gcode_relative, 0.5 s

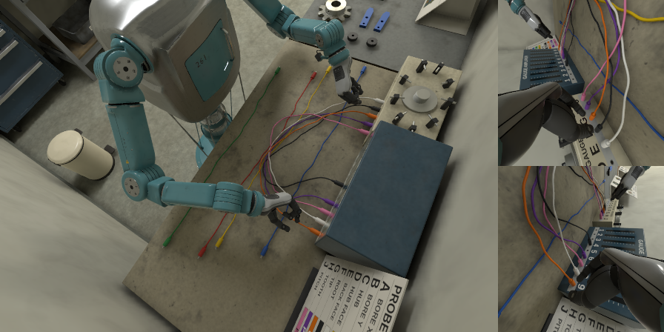R 598 -323 91, 65 -29 -71, 32 94 -9, 11, tips 15 29 124, 15 66 125, 7 44 74. L 598 160 93, 70 26 -67, -28 96 7, 11, tips 15 -29 125, 15 -65 126, 6 -44 74. Base. Camera 637 -437 821, -30 26 -92, 85 51 -13

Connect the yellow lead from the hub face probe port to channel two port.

T1 G91 G1 X-57.5 Y-35.3 Z5.1 A1.6 B-2.0 C-19.7 S10.7
T2 G91 G1 X-52.1 Y33.0 Z2.6 A-2.1 B-1.1 C20.1 S10.9
